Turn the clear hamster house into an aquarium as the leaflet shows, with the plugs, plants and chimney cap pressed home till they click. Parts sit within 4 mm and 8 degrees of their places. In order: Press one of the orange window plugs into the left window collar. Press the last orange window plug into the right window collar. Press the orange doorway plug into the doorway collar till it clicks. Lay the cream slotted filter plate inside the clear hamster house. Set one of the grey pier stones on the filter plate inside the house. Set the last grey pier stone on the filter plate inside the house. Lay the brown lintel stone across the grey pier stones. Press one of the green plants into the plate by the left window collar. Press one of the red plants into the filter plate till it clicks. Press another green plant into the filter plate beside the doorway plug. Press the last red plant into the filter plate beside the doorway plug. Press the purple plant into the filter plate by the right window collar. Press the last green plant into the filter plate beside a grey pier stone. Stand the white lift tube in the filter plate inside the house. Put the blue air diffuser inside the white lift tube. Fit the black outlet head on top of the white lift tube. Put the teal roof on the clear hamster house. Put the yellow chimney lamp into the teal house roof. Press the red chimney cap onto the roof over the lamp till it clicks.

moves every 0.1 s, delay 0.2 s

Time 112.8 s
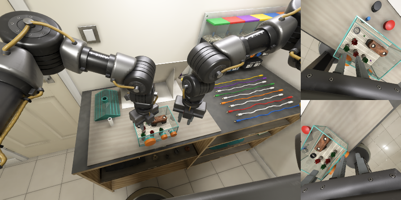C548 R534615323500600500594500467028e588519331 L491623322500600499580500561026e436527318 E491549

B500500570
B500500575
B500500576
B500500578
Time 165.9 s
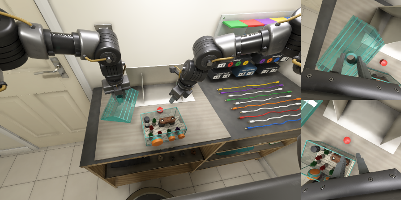C548 R535618362478595522568498573030e600526328 L467609353497599517599501514034e418520315 E491549

R554514531504504504500 L557489474499537499500
R553516530504504504500e535517479 L558494474500538498500
R553518530504504504500e529517481 L558499474500538498500
R554520530504504505500e524518483 L558502474502538498500
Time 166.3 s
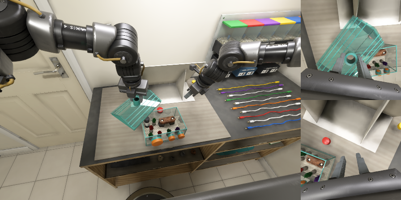C548 R556624374474592529572498570030e617533320 L490606343507599515593500463034e429515315 E491549

R553521531504504505500 L557504475503537498500
R551521533504504504500 L546508480503530499500
R545520539504504504500 L529514487502519499500
R532517547504504503500 L512515494501508499500
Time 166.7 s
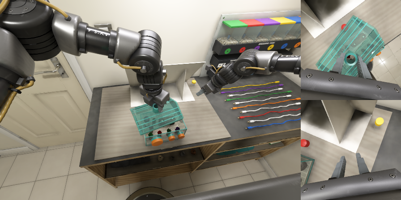C548 R575631385470589534575500566030e625540314 L509607335514598514569500427034e443516314 E491549

R513512557503503502500 L503509498500503499500
R494506561
R482502561
R479500551501500500500 L499499500
